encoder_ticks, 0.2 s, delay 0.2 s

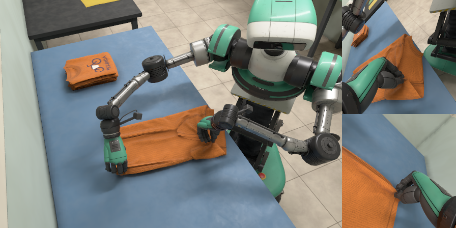R joints 89 47 -59 59 94 -68 -44, 698 -320 831, 5 -1 -100, 68 74 3, 0, tips 15 40 125, 21 53 126, 5 51 126, -13 47 122, -28 49 109. L joints 89 15 -68 97 95 -87 -42, 420 -88 850, 8 11 -99, 52 85 13, 0, tips 15 -41 125, 22 -52 126, 4 -49 126, -12 -47 122, -28 -49 109. Torso joints 131. Base. Camera 1113 131 1753, -59 -34 -73, -50 87 0
3058,2585,1379,2723,3116,1272,1550,0,15,40,125,21,53,126,5,51,126,-13,47,122,-28,49,109,3066,2217,1274,3151,3128,1060,1566,0,15,-41,125,22,-52,126,4,-49,126,-12,-47,122,-28,-49,109,131,0,0,2048

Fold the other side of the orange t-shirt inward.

3036,2613,1390,2742,3171,1309,1526,0,21,84,99,19,28,113,5,36,118,-13,48,122,-28,49,109,3064,2217,1273,3150,3127,1061,1565,0,22,-85,99,18,-26,113,5,-36,118,-12,-47,122,-27,-49,109,131,0,0,2048
